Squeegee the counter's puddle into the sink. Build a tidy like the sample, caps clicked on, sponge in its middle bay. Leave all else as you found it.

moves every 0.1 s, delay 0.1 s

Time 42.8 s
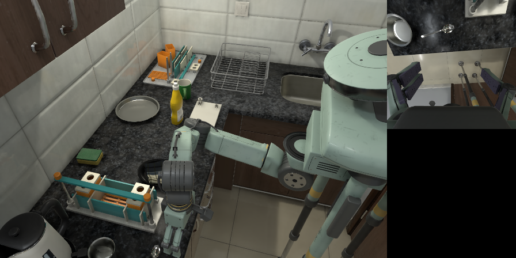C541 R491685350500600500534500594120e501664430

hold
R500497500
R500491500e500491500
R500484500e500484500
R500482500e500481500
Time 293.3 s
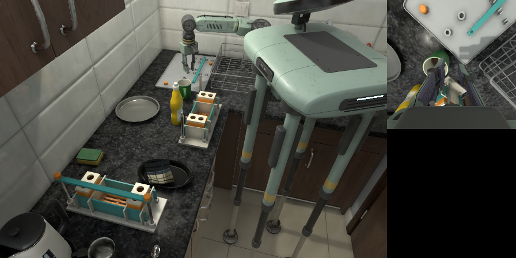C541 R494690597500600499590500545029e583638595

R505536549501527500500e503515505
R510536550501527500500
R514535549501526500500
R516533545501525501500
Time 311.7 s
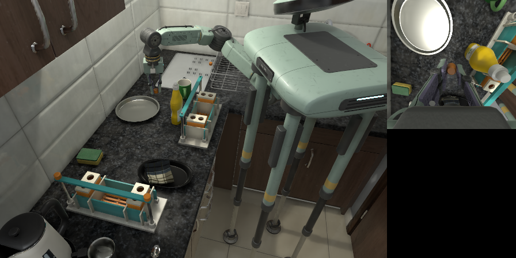C541 R459676520500600500600500509019e531635571

R535481455
R539483457
R542485459499500500500e506484495
R541490461e505485495
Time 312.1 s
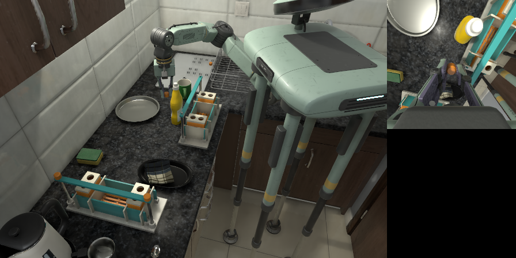C541 R472670504500600501600500508019e531631569

R537499465e503490495
R527509475
R516516485
R505515495
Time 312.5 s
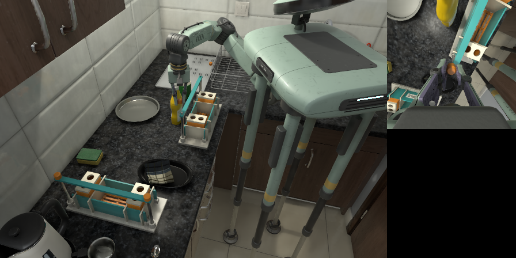C541 R486670492499600501600501508019e533626567

R501509499
hold
hold
hold
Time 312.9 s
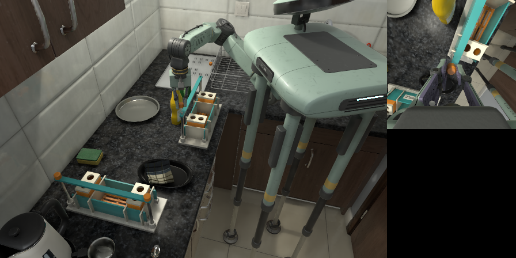C541 R486673491500600500600500508019e532628567

R500503494e492507498
R502505489e485514495
R503506486e486512494
R502505490
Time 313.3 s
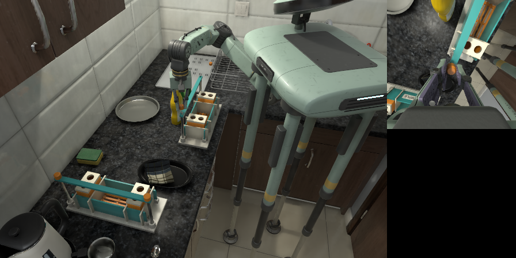C541 R487675488500600500600500508019e529631566

R501505494
R500505498
R500506499
R500506500
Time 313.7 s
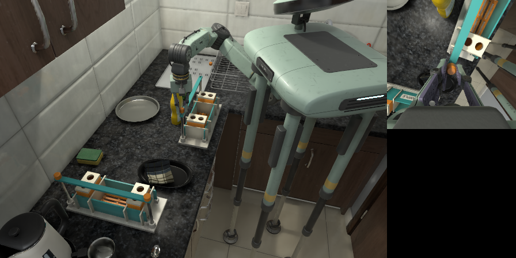C541 R487677486500600500600500508019e527632565

R500505500
hold
hold
hold
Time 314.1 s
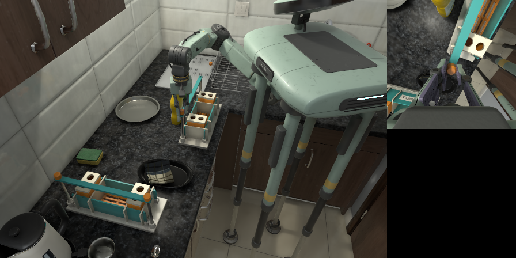C541 R487678486500600500600500508019e527633565

R500502500
R500505500
R500507500
R500508500
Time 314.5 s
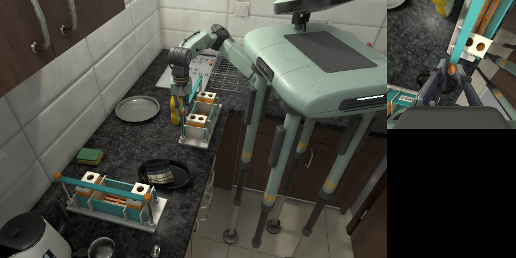C541 R487679486500600500600500508019e527633566

R500511500
R500513501
R500513501
R500512501
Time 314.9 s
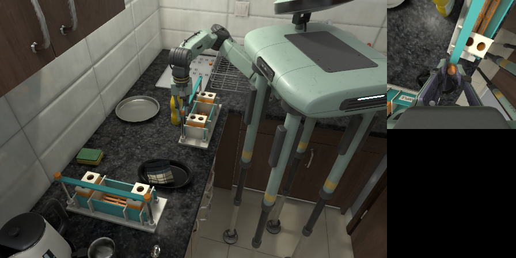C541 R487680485499600500600501508019e527634566

R500507501
R499501502
R499500501
R500500501
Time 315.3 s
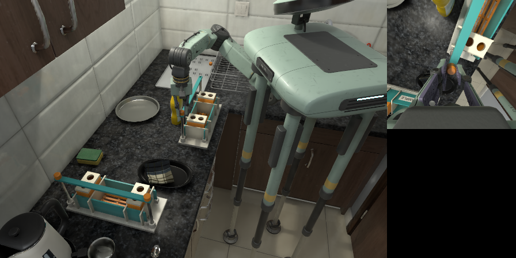C541 R487680486500600500600500508019e527634566

hold
hold
R500500500500500499511
hold
